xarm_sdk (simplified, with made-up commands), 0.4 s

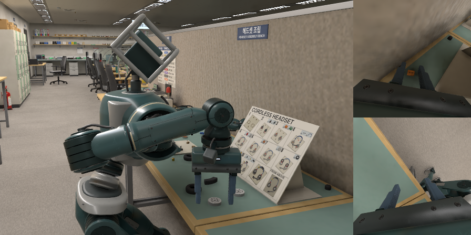R 117 -500 170, 0 0 -100, -94 35 1, 66. L 706 66 37, 51 -66 -55, -79 -61 1, 33. Base. Camera -191 -1155 517, 30 93 -21, 95 -31 0
right.set_servo_cartesian([117.5, -500.2, 169.6, 179.7, 0.1, -110.4])
right.set_gripper_position(508)
left.set_servo_cartesian([706.5, 66.4, 36.8, 178.6, -56.4, -50.9])
left.set_gripper_position(253)
base.move(0.0, 0.0, 0.0)

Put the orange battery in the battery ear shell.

left.set_servo_cartesian([705.2, 64.0, 19.5, 178.7, -56.4, -50.2])
base.move(-0.1, 0.1, 0.0)
